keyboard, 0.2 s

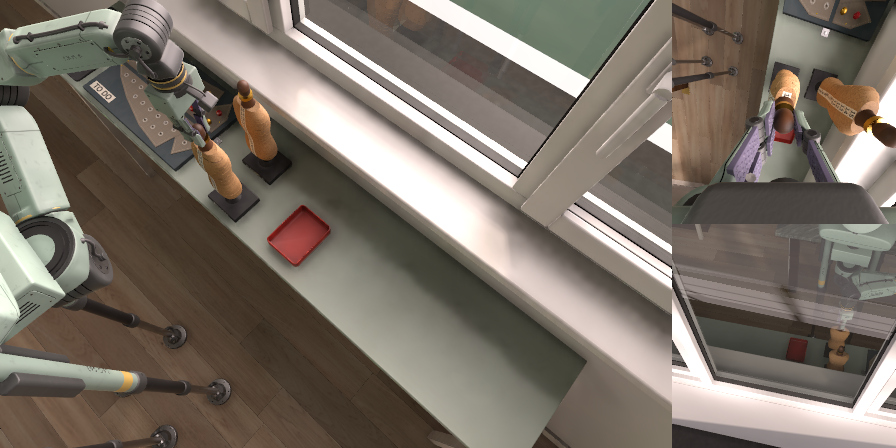R -292 695 509, 0 100 1, 47 -1 88, 22. Base. Camera 1006, -2 92 40, 100 2 0

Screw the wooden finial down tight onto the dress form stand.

> d1 e7 x10
